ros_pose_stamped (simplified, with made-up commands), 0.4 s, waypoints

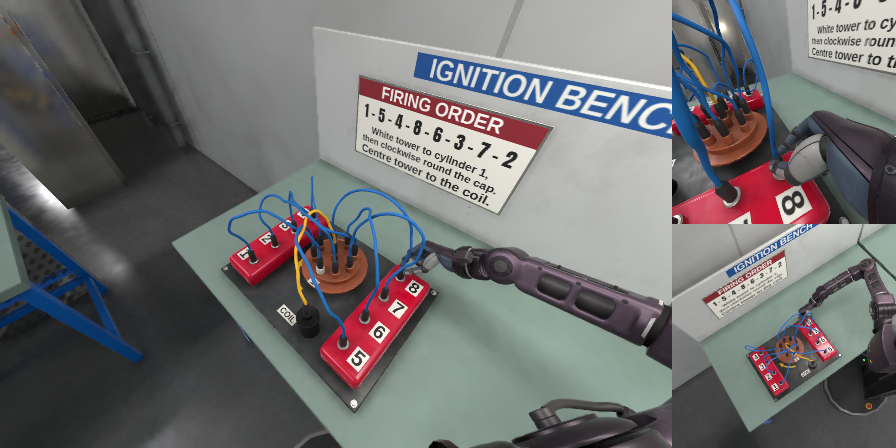R 432 -254 924, 5 73 -68, 99 -12 -7, 3, tips 14 27 104, 14 49 104, 6 37 58, -8 34 51, -18 33 46. Base. Camera 129 -21 1424, 68 -15 -72, -22 -98 0
pose: {position: {x: 0.4321, y: -0.2540, z: 0.9240}, orientation: {x: -0.695, y: -0.597, z: -0.280, w: 0.288}}
gripper: {position: 0.0032}
thumb: {thumb_x: 0.0143, thumb_y: 0.0274, thumb_z: 0.1037}
index: {index_x: 0.0142, index_y: 0.0494, index_z: 0.1042}
middle: {middle_x: 0.0057, middle_y: 0.0369, middle_z: 0.0581}
ring: {ring_x: -0.0084, ring_y: 0.0341, ring_z: 0.0508}
little: {little_x: -0.0182, little_y: 0.0333, little_z: 0.0462}
base: {forward: 0.0000, left: 0.0000, turn_left: 0.000}

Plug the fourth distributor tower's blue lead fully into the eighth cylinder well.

pose: {position: {x: 0.4302, y: -0.2811, z: 0.9339}, orientation: {x: -0.695, y: -0.597, z: -0.280, w: 0.287}}
gripper: {position: 0.0172}
thumb: {thumb_x: 0.0128, thumb_y: 0.0184, thumb_z: 0.1045}
index: {index_x: 0.0129, index_y: 0.0597, index_z: 0.1050}
middle: {middle_x: 0.0047, middle_y: 0.0369, middle_z: 0.0619}
ring: {ring_x: -0.0086, ring_y: 0.0339, ring_z: 0.0551}
little: {little_x: -0.0181, little_y: 0.0332, little_z: 0.0479}
